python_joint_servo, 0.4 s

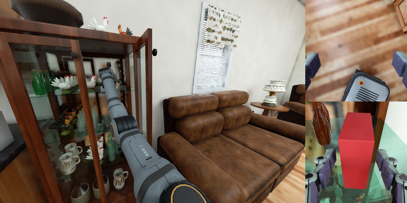R joints 95 34 40 -26 -61 -163, 640 -721 1256, 53 -81 -25, -84 -55 0, 64. L joints 32 127 134 113 -75 -116, 386 329 1060, 45 17 -88, 44 -89 6, 106. Torso joints 540. Camera 86 -89 1323, 33 -90 -27, -94 -35 0
right.servo_j([1.656, 0.600, 0.698, -0.452, -1.067, -2.852])
right.gripper.move(0.064)
left.servo_j([0.560, 2.216, 2.340, 1.979, -1.304, -2.025])
left.gripper.move(0.106)
torso.move(0.540)

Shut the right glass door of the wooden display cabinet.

right.servo_j([1.633, 0.600, 0.745, -0.440, -1.097, -2.857])
left.servo_j([0.560, 2.215, 2.341, 1.979, -1.305, -2.025])
